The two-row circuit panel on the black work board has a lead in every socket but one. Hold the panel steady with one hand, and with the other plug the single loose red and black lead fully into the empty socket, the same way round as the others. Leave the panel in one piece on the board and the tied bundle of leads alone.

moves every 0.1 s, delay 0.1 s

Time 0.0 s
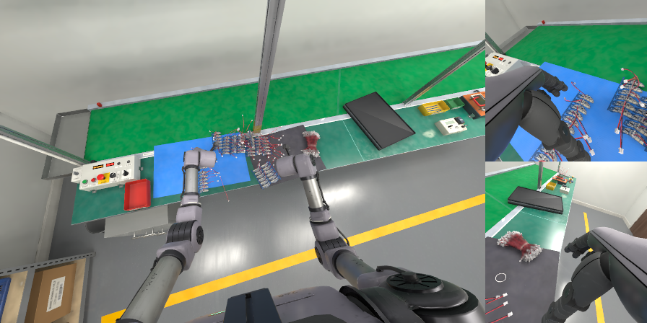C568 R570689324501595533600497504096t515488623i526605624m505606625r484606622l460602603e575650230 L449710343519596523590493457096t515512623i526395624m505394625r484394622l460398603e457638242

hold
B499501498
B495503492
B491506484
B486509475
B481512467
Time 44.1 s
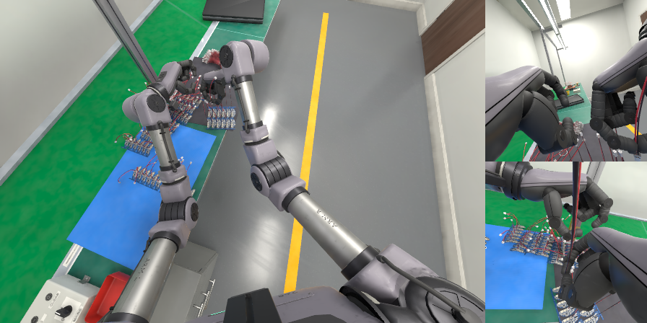C568 R472617356475593475423496563000t515539608i521551609m505544565r488542558l472539552e520607283 L459608373550568554495564423008t516470608i522438609m505456574r489460566l473462559e455625259

L510519515513498509500
L510516512511498508500
L508511509509499506500
L506509506506499505500
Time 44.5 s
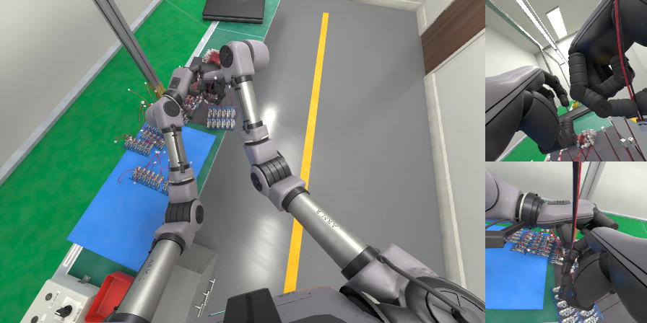C568 R472617356475593475423497563000t515539608i521551609m505544565r488542558l472539552e520607283 L462616380538563568487576437008t516470608i522438609m505456574r489460566l473462559e458626257

hold
L501501500501500501500
hold
hold
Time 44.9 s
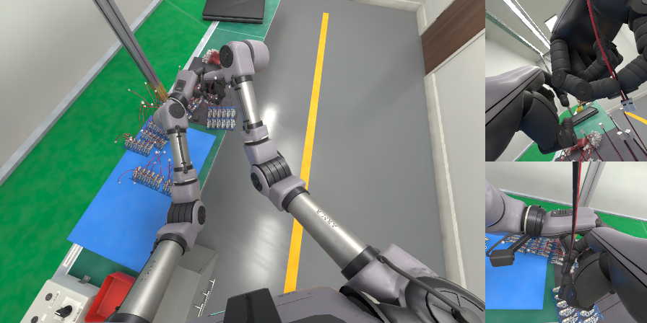C568 R472617356475593475423496563000t515539608i521551609m505544565r488542558l472539552e520607283 L464618382535560572484579441008t516470608i522438609m505456574r489460566l473462559e460626257

R502500503499504500500
R504500506498508500500
R506500508498512500500
R506500509497515500500
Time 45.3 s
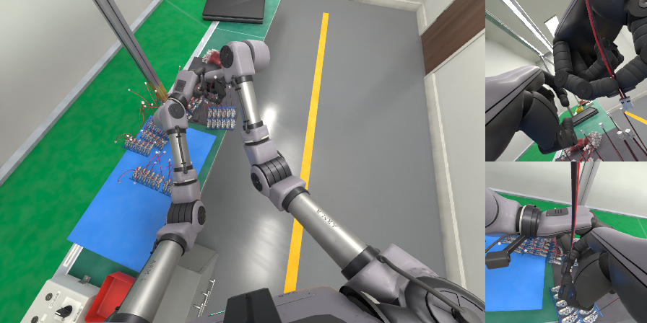C568 R473617357473593475426497568000t515539608i521551609m505544565r488542558l472539552e520607283 L464618381535560572484579441008t516470608i522438609m505456574r489460566l473462559e460626257

R506500508497517500500
R506501508497518500500
R506501508497518500500
R506501509497518499500
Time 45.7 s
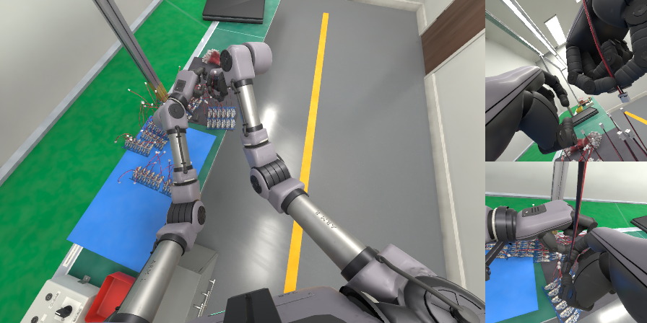C568 R475617361467592478444500583000t515539608i521551609m505544565r488542558l472539552e520609282 L464618381535560572484579441008t516470608i522438609m505456574r489460566l473462559e459626257

R506500509497517499500
R506500508497517500500
R506500508497517500500
R506500508497517500500
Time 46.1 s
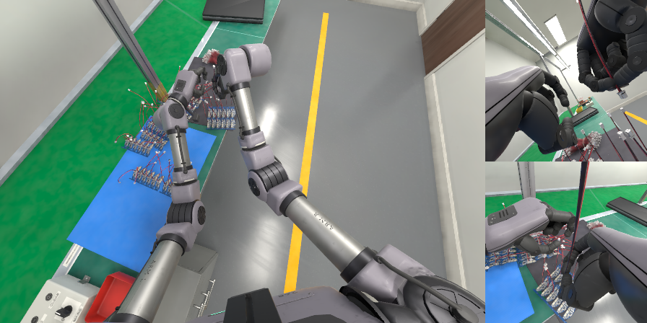C568 R478617365462591482468505594000t515539608i521551609m505544565r488542558l472539552e518610280 L464618381535560572484579441008t516470608i522438609m505456574r489460566l473462559e460626257

R505500508497516500500
R504500506497513500500
R503500504498509499500
R502500503499507499500
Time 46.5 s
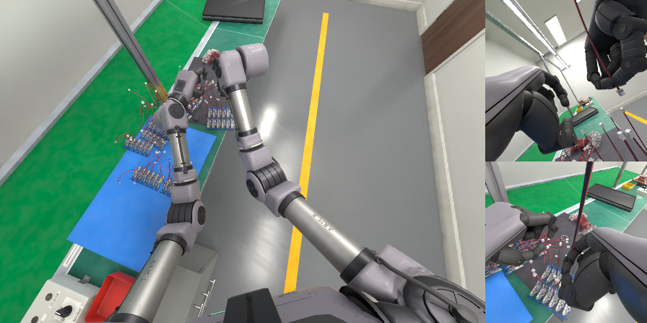C568 R480617368459590487489510599000t515539608i521551609m505544565r488542558l472539552e517609280 L464618381535560572484579441008t516470608i522438609m505456574r489460566l473462559e460626257

R501500502
hold
hold
Lt503498501i500496503m500500501
